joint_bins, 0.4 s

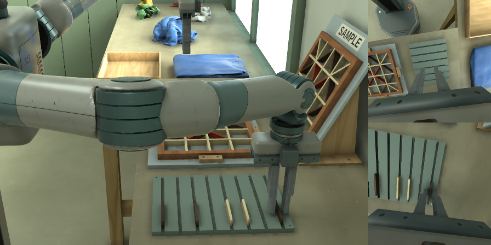R joints 103 42 -109 82 -79 82 -53, 692 -326 18, 0 0 -100, 100 1 0, 18. L joints 121 61 -105 109 -72 96 -132, 530 371 156, 0 0 -100, 0 100 0, 30. Torso joints 600. Camera 455 -1127 602, 4 90 -43, 100 -4 0

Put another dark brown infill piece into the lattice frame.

127 128 128 128 128 128 128 0 128 128 128 128 128 128 128 60 128
